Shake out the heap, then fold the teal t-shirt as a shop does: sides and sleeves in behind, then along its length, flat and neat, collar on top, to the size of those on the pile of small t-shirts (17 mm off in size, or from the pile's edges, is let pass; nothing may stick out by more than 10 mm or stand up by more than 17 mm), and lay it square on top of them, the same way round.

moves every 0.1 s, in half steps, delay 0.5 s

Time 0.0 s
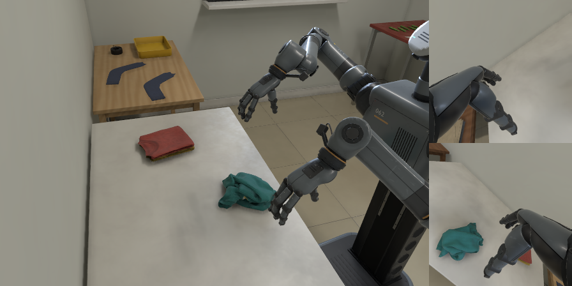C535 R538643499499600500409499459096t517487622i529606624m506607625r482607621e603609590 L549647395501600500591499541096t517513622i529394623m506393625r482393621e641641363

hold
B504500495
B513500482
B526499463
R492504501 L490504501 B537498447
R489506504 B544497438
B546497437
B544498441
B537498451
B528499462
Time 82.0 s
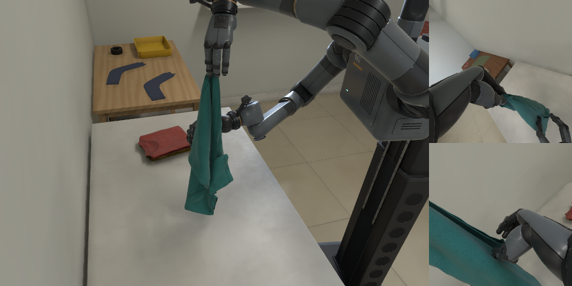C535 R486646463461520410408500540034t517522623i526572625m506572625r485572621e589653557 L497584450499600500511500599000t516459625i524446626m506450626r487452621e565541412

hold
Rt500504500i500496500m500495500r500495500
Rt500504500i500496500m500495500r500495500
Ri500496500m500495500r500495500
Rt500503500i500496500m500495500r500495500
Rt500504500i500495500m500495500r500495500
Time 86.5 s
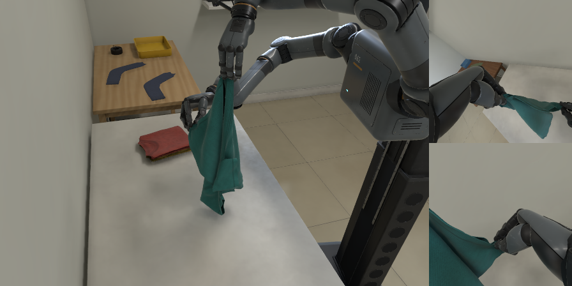C535 R480638473488551415403476499000t515538624i524550625m506548625r487548621e568616580 L507586453500600500530500596000t516459625i524446626m506449626r487452621e575530409

R488468515520482508500 L518504504500508500500
R490468514520482508500 L516504505500510500500
R492468513520482508500 L516504503500510500500
R493468511519482506500 L516502503500510500500
R495468510519482506500 L516502505500510500500
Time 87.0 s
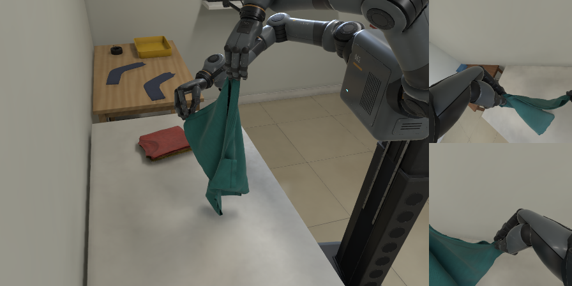C535 R476630479499566425408471475000t515538624i524550625m506548625r487548621e562594581 L511587454500600500539500592000t516459625i524446626m506449626r487452621e577529406

R495466510520482508500e495464485 L516504505502508499500
R496464512520482508500 L518504504502508499500
R496464512520482508500 L516502505500510500500
R497464509520482508500 L516504503500510500500
R497464505519482506500 L516504503500510500500
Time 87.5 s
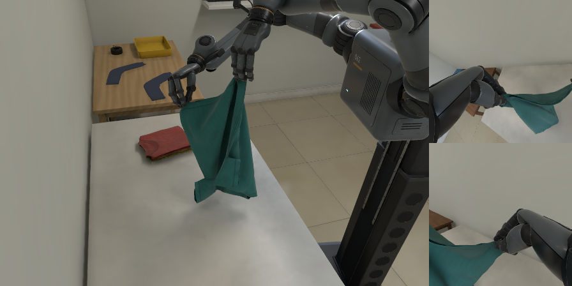C535 R473622483506579439416471454000t515539624i524550625m506548625r487548621e559576577 L516589455500600500548500588000t516459625i524446626m506449626r487452621e579529403

R499464503519482506500 L516504503500510500500
R501466502520482508500 L516504505499508498500
R503468503518482509500 L516502505499508498500
R505468503517482507500 L516502505500510500500e513494494
R505468503519482506500 L516504505500510500500
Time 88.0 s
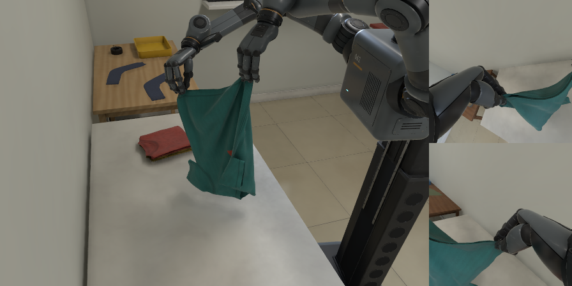C535 R473613487508589456428475436000t515539624i524550625m506548625r487548621e557567573 L520590457500600500555500583000t516459625i524446626m506449626r487452621e581528400

R507468502520482508500 L518504504500510500500
R509468501520482508500 L518502503500510500500
R509470503520482508500 L516502503500508500500
R509472503519482506500 L516504503500508500500
R509474503516484505500 L514504504500508500500
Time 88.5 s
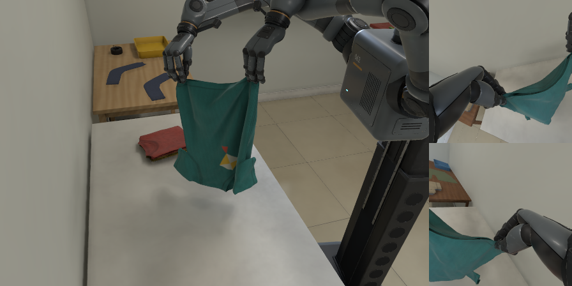C535 R473605488508596472440482422000t515539624i524551625m506548625r487548621e556560567 L524591458500600500562500579000t516459625i524446626m506449626r487452621e583527398

R509478503515486506500 L512504504500508500500
R507484502510488505500 L509502503500506500500
R506488500508492504500 L507500502
L504500501500502500500
hold
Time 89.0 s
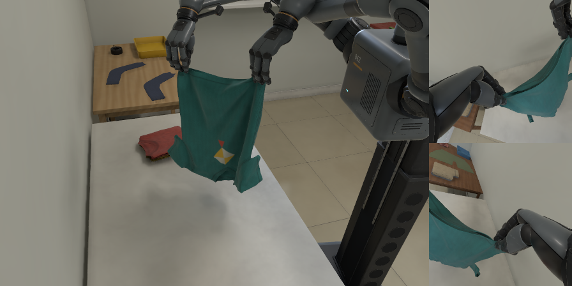C535 R475596489503600493457495410000t515539624i524551625m506548625r487548621e556553562 L529592459500600500569500572000t516459625i524446626m506449626r487452621e585527396

hold
R500498500
hold
hold
hold
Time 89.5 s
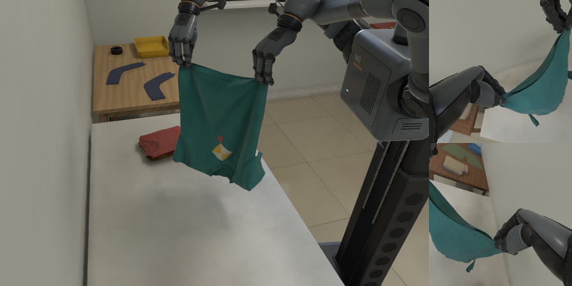C535 R477593490500600500464500407000t515539624i524551625m506548625r487548621e556550559 L531592460500600500572500569000t516459625i524446626m506449626r487452621e586527395

hold
hold
hold
hold
hold
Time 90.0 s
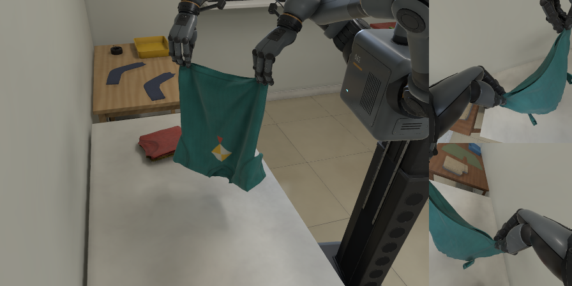C535 R477593490500600500464500407000t515539624i524551625m506548625r487548621e556551559 L531592460500600500572500569000t516459625i524446626m506449626r487452621e586527395

hold
hold
hold
hold
hold
